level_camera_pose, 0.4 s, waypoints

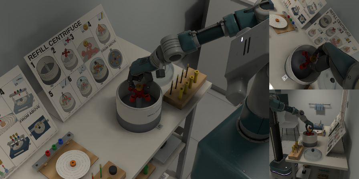R 29 1003 936, 1 100 -1, -97 1 24, 17, tips 15 24 125, 15 70 125, 6 43 74, -10 40 66, -21 39 60. Base. Camera 1169, 1 74 68, 100 -1 0
R507751484501600499403501524017t500500500i500500500m500500500r500500500l500500500 B500500500

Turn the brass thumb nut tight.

R507751484501600500402501481009t500507500i500496500
